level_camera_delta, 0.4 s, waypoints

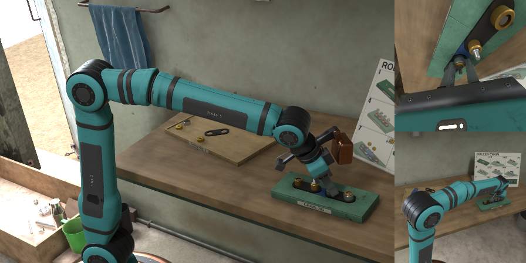R 232 903 1299, 41 91 4, -9 0 100, 24. Camera 1809, -7 46 88, 99 14 0

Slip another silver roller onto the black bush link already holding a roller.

R499501500500501499511
